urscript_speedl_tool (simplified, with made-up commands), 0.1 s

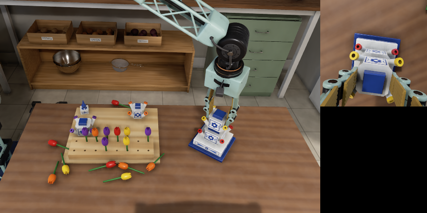R 260 712 761, 9 99 14, -84 0 54, 65. Base. Camera 870, 3 66 75, 100 -5 0

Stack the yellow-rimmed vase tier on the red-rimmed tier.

speedl(in_tool([0.008, 0.000, 0.048, 0.00, 0.00, 0.00]), a=5)
rq_move(172)
set_base([0.000, 0.000, 0.00])
